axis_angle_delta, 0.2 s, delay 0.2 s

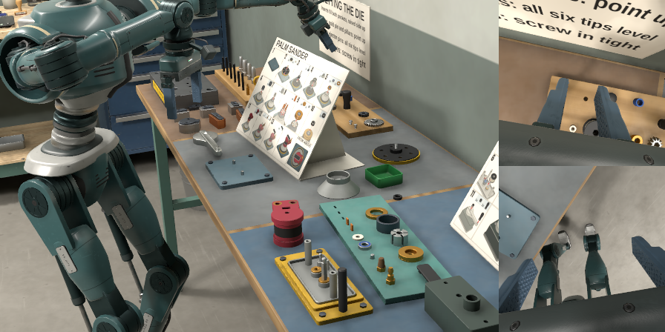R 393 -140 263, 0 0 -100, 0 -100 0, 110. L 423 780 161, 38 33 -86, 64 -76 0, 32. Base. Camera 1260 -1641 832, -40 83 -39, 91 41 -6

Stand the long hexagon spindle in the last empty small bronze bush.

right position: -0.1 0.0 0.0
left position: -1.7 1.0 -0.5; rotation: 0.02 -0.01 1.00 0.5
